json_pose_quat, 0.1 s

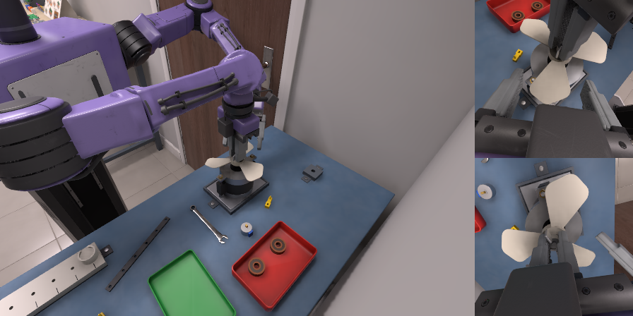R 463 132 135, 0 1 -100, -89 45 0, 15. L 451 192 119, 22 -77 -60, -96 -28 0, 84. Base. Camera 646 -289 544, -29 67 -68, 91 41 1
{"right": {"position": [0.463, 0.132, 0.135], "rotation": [0.003, -0.524, 0.852, 0.002], "gripper": 0.015}, "left": {"position": [0.451, 0.192, 0.119], "rotation": [0.268, 0.716, -0.537, 0.357], "gripper": 0.084}, "base": [0.000, 0.000, 0.000]}

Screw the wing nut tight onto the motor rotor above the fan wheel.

{"right": {"position": [0.462, 0.132, 0.132], "rotation": [-0.001, -0.167, 0.986, 0.001], "gripper": 0.000}, "left": {"position": [0.452, 0.191, 0.119]}, "base": [0.000, 0.000, -0.001]}
